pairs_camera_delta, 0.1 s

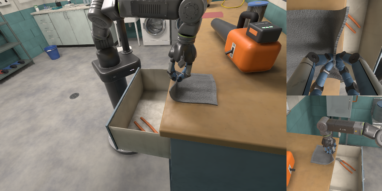R 141 -75 612, -3 74 67, -50 -59 63, 6, tips 0 -12 146, 11 1 145, 3 10 144, -9 -2 144. Camera 624, -13 -76 -63

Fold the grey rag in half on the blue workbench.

position x=+11 y=-1 z=-4 rotation rx=-0.1 ry=+0.0 rz=+0.0 grip=-6 thumb thumb_x=+0 thumb_y=+4 thumb_z=-2 index index_x=-5 index_y=-1 index_z=-2 middle middle_x=-3 middle_y=-4 middle_z=-1 ring ring_x=+4 ring_y=+2 ring_z=-1
